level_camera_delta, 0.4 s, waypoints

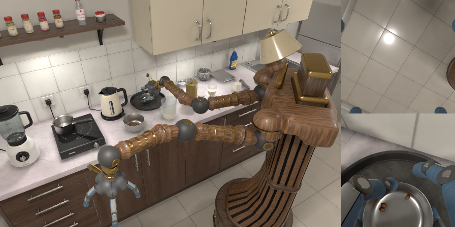R -235 1096 1844, -61 63 49, 79 55 28, 72, tips 0 -14 179, 44 0 186, 5 78 186, -77 -6 185. L -272 948 693, -12 99 7, -25 -10 96, 195, tips 0 110 179, 110 0 179, 0 -110 179, -110 0 179. Camera 1174, -1 58 81, 100 2 0

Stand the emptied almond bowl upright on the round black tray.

R500494500500500500485i500500500m491488500r511509500 L500500500
